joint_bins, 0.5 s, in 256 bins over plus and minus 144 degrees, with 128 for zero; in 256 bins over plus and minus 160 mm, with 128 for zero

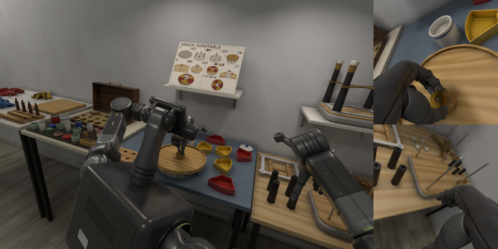R joints 145 65 -89 112 -99 101 -115, 519 -329 194, 0 0 -100, 92 -39 0, 96, tips 15 -12 123, 21 106 124, 4 106 125, -13 107 122, -28 104 102. L joints 142 43 -109 114 79 -103 116, 544 243 85, 0 1 -100, -60 -80 -1, 25, tips 15 -24 125, 24 -63 126, 6 -66 126, -10 -40 66, -22 -39 59. Torso joints 81. Base. Camera -129 -358 594, 71 61 -37, 67 -73 8

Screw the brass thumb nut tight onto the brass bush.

128 128 128 128 128 128 128 255 128 128 128 128 128 128 128 128 128 128 128 128 128 128 128 128 136 130 133 123 140 106 16 130 104 118 127 138 124 127 139 123 128 128 123 129 128 124 128 128 128 128
